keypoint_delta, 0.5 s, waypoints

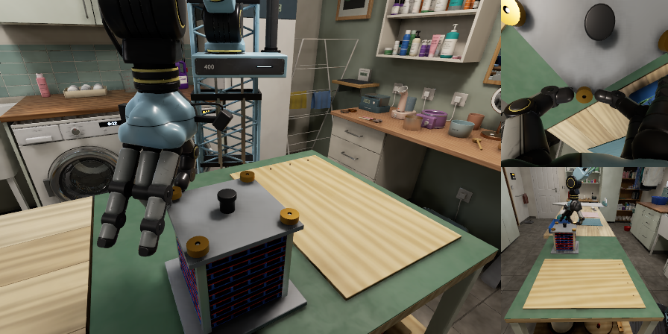R -126 239 373, 0 100 1, -21 1 -98, 33, tips 0 -29 158, 30 124 157, 0 27 160, -30 120 161. Base. Camera 413, 0 44 90, 100 -1 0

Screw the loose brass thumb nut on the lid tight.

R499500501498500490502500508t500504500i500500500m500496500r500503497 B500500500
